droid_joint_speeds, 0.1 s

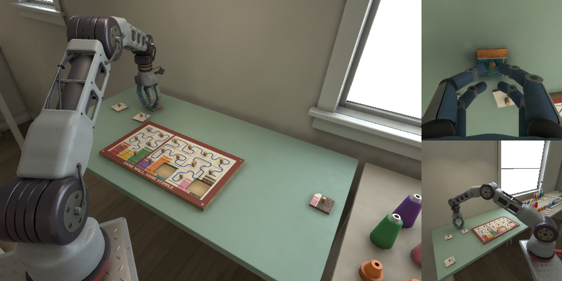R joints 27 54 60 0 66 129, 954 -327 38, 0 0 -100, -91 -41 0, 20, tips 18 -18 146, 18 18 147, -18 18 147, -18 -17 147. Torso joints 334. Base. Camera -123 -160 604, 74 -32 -59, -39 -92 1

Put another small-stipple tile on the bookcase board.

[0.00, 0.01, 0.08, 0.00, -0.09, 0.00, 0.90, 0.000, 0.022, 0.000, 0.000, -0.025, 0.001, 0.000, -0.020, 0.000, 0.000, 0.024, 0.000, 0.000, 0.000, 0.000, 0.00]
